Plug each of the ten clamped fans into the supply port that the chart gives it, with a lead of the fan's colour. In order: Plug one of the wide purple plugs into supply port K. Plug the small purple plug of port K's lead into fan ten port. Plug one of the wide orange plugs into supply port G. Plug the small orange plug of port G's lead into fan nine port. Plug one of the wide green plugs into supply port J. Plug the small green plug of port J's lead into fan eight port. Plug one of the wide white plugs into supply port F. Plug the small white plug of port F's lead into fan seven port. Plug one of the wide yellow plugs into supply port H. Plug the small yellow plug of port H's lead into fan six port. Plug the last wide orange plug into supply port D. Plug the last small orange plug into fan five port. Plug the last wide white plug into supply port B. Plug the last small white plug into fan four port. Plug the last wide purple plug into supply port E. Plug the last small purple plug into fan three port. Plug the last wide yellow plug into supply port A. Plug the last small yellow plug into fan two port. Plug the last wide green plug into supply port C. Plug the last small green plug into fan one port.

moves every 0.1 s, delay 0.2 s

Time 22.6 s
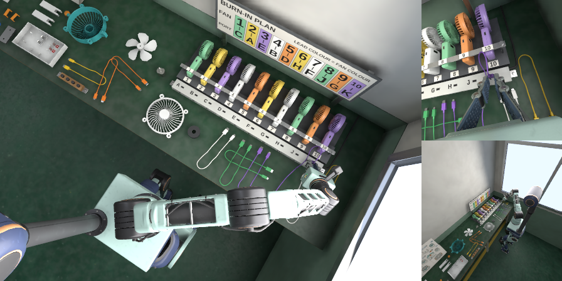C579 R599792280519585549586510450015e521673244

hold
hold
hold
hold
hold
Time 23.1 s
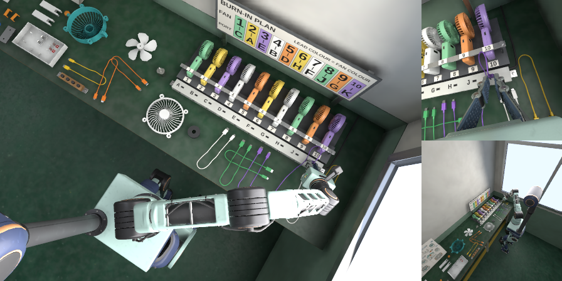C579 R599792280519585549586510450015e521673244

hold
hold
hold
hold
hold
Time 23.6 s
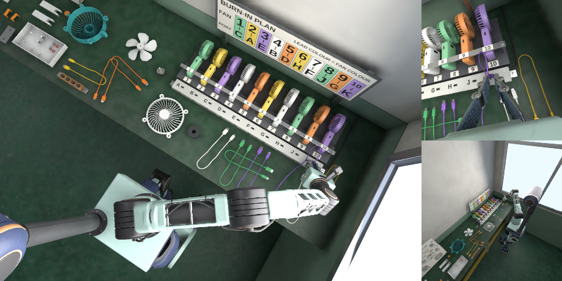C579 R599792280519585549586510450015e521673244

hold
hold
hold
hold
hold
